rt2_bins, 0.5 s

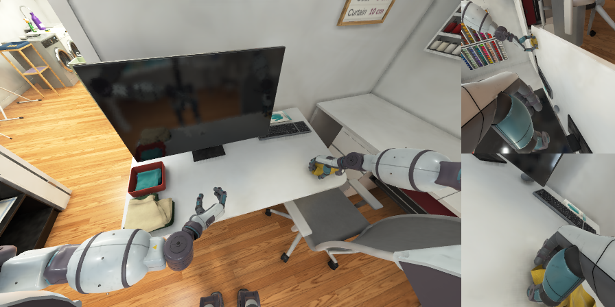R 597 -571 304, 0 0 -100, 95 32 0, 43, tips 21 26 153, 30 89 155, 6 90 154. L 430 61 446, 93 18 -33, -19 98 0, 46, tips 21 -25 153, 30 -91 155, 6 -92 155. Base. Head -5 48. Camera 105 -7 1072, 67 -6 -74, -9 -100 0

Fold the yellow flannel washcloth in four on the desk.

0 128 128 129 128 128 128 192 128 131 128 128 125 128 128 125 128 128 128 128 128 128 128 156 128 128 128 128 128 128 128 128 128 128 128 128 128 128
